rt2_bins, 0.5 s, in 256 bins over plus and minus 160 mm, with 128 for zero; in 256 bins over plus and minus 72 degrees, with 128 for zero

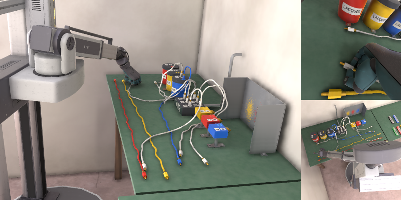R 276 668 796, -16 28 -95, 98 -8 -19, 0, tips 18 34 104, 19 59 103, 7 36 86, -9 31 78, -18 32 69. Base. Camera 611 -1306 1518, -10 92 -38, 99 13 5

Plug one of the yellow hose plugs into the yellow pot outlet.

0 128 128 137 128 128 128 254 128 128 129 128 127 128 128 126 123 128 127 125 129 128 124 128 128 128
